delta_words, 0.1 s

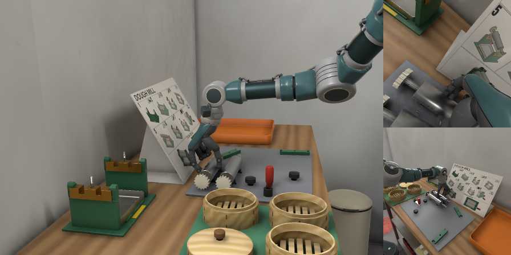R 46 392 1089, 39 91 -12, -88 41 26, 37, tips 15 21 124, 23 73 126, 6 73 126, -10 40 66, -21 39 59. Base. Camera 429, -1 24 97, 100 3 0

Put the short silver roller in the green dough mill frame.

R down 1 close 16t501507498i500497499m500497498r501500500l500500500 B500500500
